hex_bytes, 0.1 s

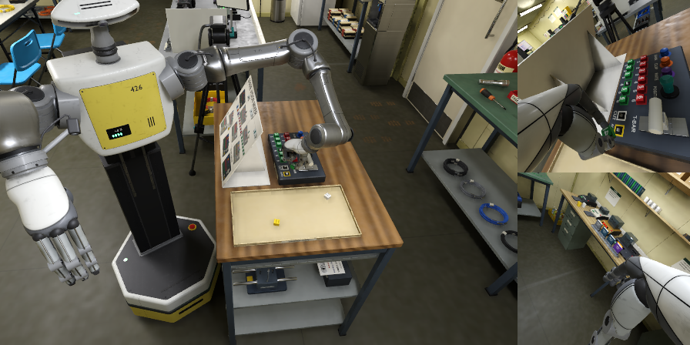R -300 476 312, 0 100 0, 57 0 -82, 104, tips 9 -10 133, 25 112 135, 7 113 135, -11 113 131. L 155 787 878, -1 100 1, 72 2 -70, 5, tips 16 -34 134, 18 -64 136, 7 -49 68, -11 -46 60. Base. Camera 899, 2 69 73, 100 -3 0

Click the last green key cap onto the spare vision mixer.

8008008008008008000008008008008008008008008008008008008008A37437F38158016BFFFF800800800800800800800800800800800800800800800
